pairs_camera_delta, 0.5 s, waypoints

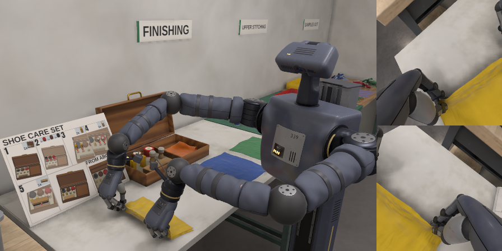R -230 282 1160, 27 82 50, -56 56 -61, 0, tips 15 40 124, 25 47 125, 6 48 125, -10 43 56, -22 41 51. L -84 329 1036, 15 78 61, 71 -51 48, 0, tips 16 -34 123, 23 -46 124, 6 -43 124, -10 -43 56, -21 -41 51. Base. Camera 680, 3 -94 -33

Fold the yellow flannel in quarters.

R: position x=-6 y=+8 z=-3 rotation rx=+0.0 ry=+0.0 rz=+0.2 thumb thumb_x=+5 thumb_y=+37 thumb_z=-21 index index_x=-8 index_y=-17 index_z=-9 middle middle_x=-2 middle_y=-17 middle_z=-12 ring ring_x=+0 ring_y=+0 ring_z=+0 little little_x=+0 little_y=+0 little_z=+0 | L: position x=-6 y=+9 z=-3 rotation rx=-0.1 ry=+0.0 rz=+0.2 thumb thumb_x=+4 thumb_y=-31 thumb_z=-15 index index_x=-6 index_y=+17 index_z=-9 middle middle_x=-2 middle_y=+14 middle_z=-9 ring ring_x=+0 ring_y=+1 ring_z=+0 little little_x=+0 little_y=+0 little_z=+0 | base forward=+0 left=+0 turn_left=+0.1
